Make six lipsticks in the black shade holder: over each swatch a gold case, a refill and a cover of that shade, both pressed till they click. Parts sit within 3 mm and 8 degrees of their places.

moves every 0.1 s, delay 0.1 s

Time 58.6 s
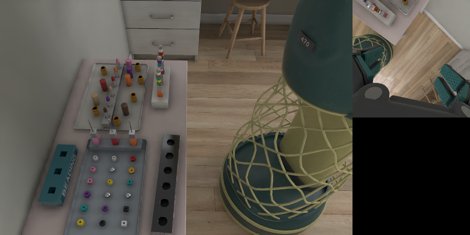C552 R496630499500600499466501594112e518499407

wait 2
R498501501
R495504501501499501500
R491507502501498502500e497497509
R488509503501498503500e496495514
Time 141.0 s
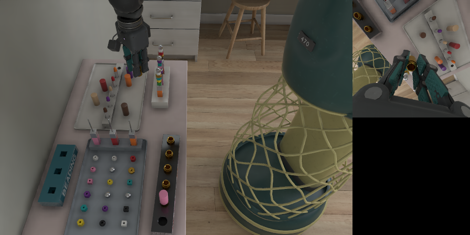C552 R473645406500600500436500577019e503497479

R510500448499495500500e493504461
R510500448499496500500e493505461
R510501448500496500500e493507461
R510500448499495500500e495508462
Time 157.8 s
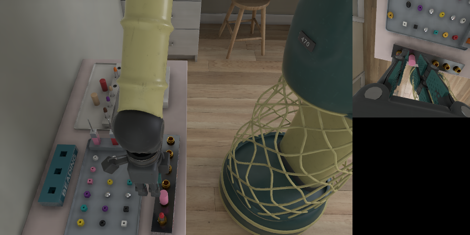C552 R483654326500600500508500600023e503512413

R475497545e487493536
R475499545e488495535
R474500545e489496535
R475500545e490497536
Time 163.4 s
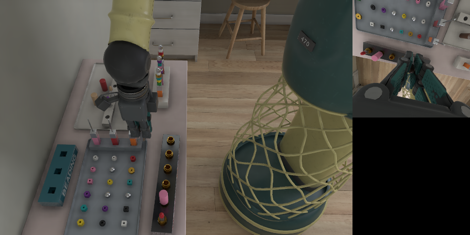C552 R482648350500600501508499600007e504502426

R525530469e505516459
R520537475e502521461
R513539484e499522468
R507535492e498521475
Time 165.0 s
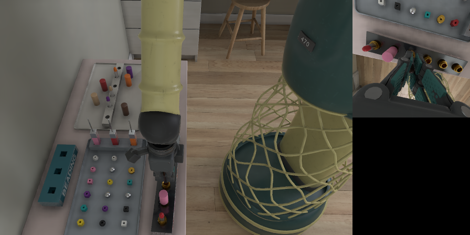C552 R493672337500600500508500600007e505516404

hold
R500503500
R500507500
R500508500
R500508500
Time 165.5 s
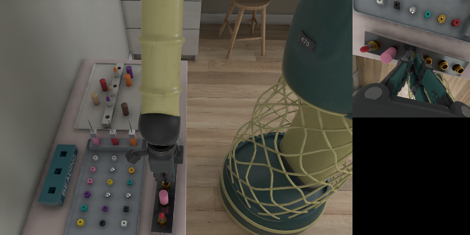C552 R493674337501600500508500600007e504517403

R500508500
R500509500
R500510499
R500511500500500501500e498507495
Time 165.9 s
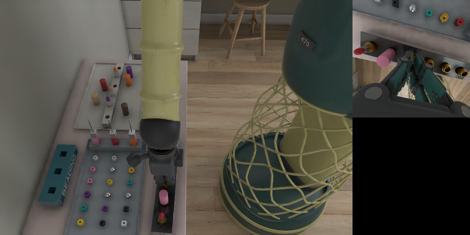C552 R493678337501600500508500600007e504520401

R500509500e498506496
R500506500e499504497
R500504500e500503497
R500503500e501502498
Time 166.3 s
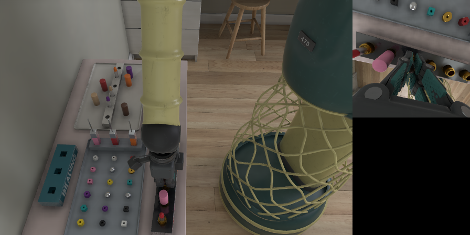C552 R493681336500600500508500600007e503522400

R500503500e500502499
Re500502499
hold
hold
R500502500
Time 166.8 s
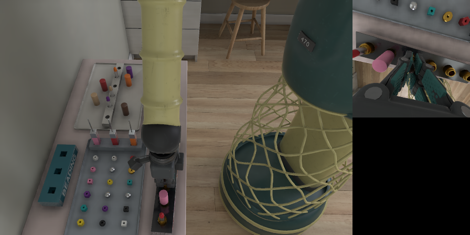C552 R493681336500600500508500600007e503522400

R500501500500500500516
hold
hold
R500499500
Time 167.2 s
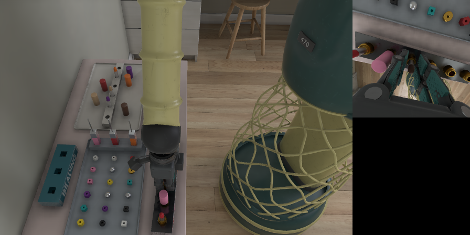C552 R493681336500600500508500600023e503523400

R500498500
R500492500
R500483500
R499469502
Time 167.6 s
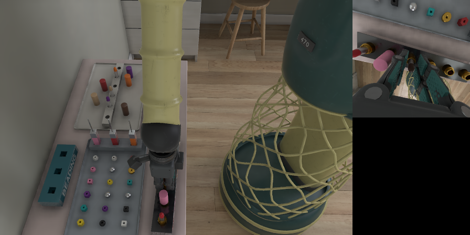C552 R493678336500600500508500600023e504520401

R498458507
R492455517
R487461528e496474543
R483472538
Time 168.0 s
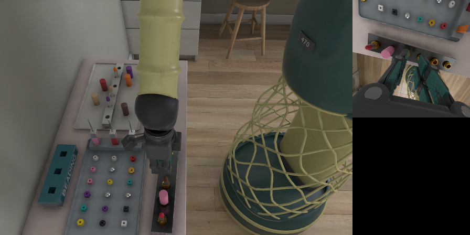C552 R490660344499600500508500600023e505507415

R480482545
R479491548e490491543
R479496549
R479500549
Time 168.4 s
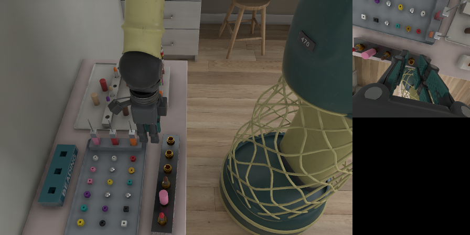C552 R481655364500600499508501600023e502502434

R478500549e491498540
R479500549
R478500550
R479500549e495500541
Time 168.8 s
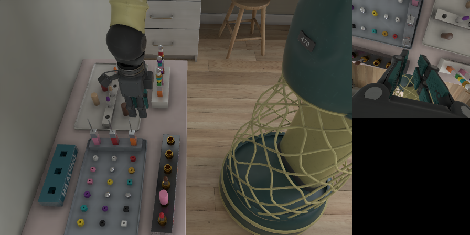C552 R471655386500600499508501600023e499501452

R479500549
R478500549
R478499549e498504543
R479499549
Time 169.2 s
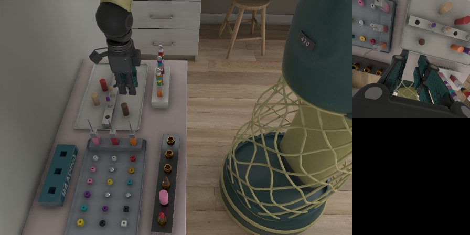C552 R462655407500600500508501600023e497502471

R479500549
R479500549e501507541
R479501548e502509543
R478505549501500500500
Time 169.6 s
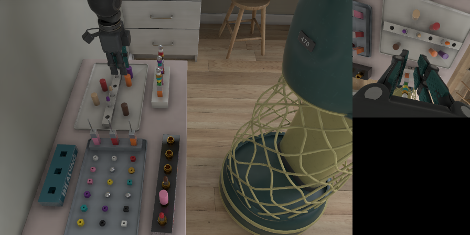C552 R452655429500600499508501600023e498505491

R479510547
R481519543e495518527
R484528538
R489534527
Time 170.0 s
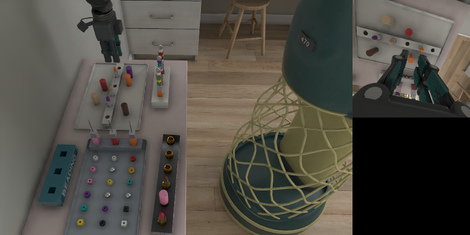C552 R444663448500600500508500600023e496513504

R494535515
R497526505
R499515501e493509497
R501507500500500500500e496506499
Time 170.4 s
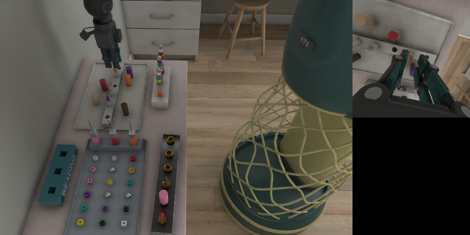C552 R442674452500600500508500600023e491520502

Re499502500
hold
hold
hold
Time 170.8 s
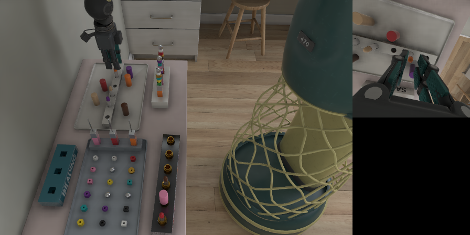C552 R442675452500600500508500600023e491520502

hold
R500506500
R500512500
R500517500
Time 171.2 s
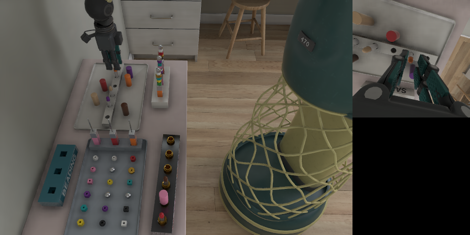C552 R442678452500600500508500600023e489522501

R500518500
R501516500
R500511499e495507498
R500506499
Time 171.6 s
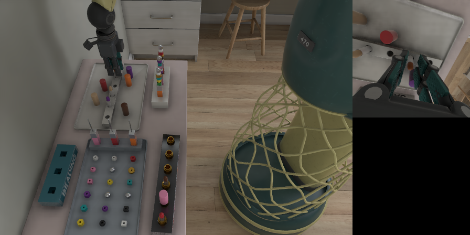C552 R442685452500600500508500600023e486526499

R501503500
hold
hold
R500499500500500500477
